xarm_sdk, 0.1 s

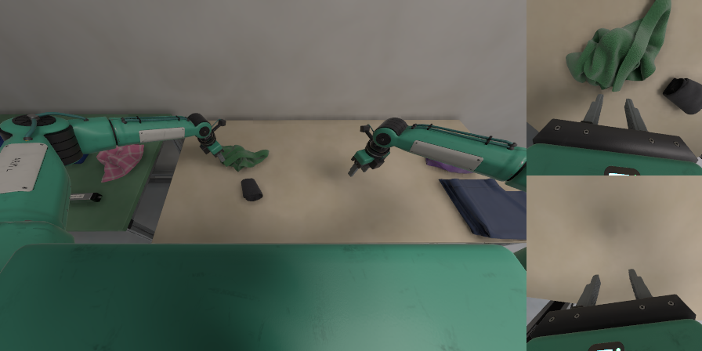R 522 -382 960, 0 1 -100, 35 -94 0, 54. L 648 207 897, 11 -14 -98, -77 -64 1, 40. Base. Head 0 57. Camera 126 -1 1548, 54 0 -84, 0 -100 0
right.set_servo_cartesian([522.0, -382.3, 960.2, -179.7, -0.3, 20.4])
right.set_gripper_position(414)
left.set_servo_cartesian([648.2, 207.2, 897.3, 179.7, -10.1, -50.4])
left.set_gripper_position(313)
base.move(0.0, 0.0, 0.0)
head.move(0.1, 57.3)

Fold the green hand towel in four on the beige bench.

right.set_servo_cartesian([522.0, -382.4, 960.2, -179.7, -0.3, 20.4])
left.set_servo_cartesian([654.0, 206.8, 896.9, 177.0, -9.2, -49.9])
left.set_gripper_position(300)
base.move(0.1, -0.3, 0.0)
head.move(0.2, 57.3)
